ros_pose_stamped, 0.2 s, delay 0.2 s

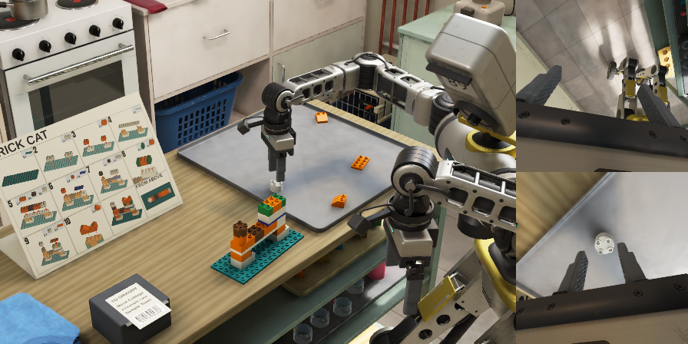R 439 -342 60, 0 0 -100, 25 -97 0, 44. L 318 377 283, 0 0 -100, 0 -100 0, 110. Base. Camera 631 1316 1081, -7 -85 -52, -100 9 0
right_pose: {position: {x: 0.4386, y: -0.3416, z: 0.0601}, orientation: {x: -0.992, y: -0.125, z: -0.001, w: 0.001}}
right_gripper: {position: 0.0441}
left_pose: {position: {x: 0.3185, y: 0.3772, z: 0.2834}, orientation: {x: 1.000, y: 0.000, z: 0.000, w: 0.000}}
left_gripper: {position: 0.1100}
base: {forward: 0.0000, left: 0.0000, turn_left: 0.000}

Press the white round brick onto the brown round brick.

right_pose: {position: {x: 0.4380, y: -0.3455, z: 0.0501}, orientation: {x: -0.993, y: -0.119, z: 0.000, w: 0.000}}
left_pose: {position: {x: 0.3186, y: 0.3774, z: 0.2829}, orientation: {x: 1.000, y: 0.000, z: 0.000, w: 0.000}}
base: {forward: 0.0001, left: 0.0001, turn_left: 0.000}
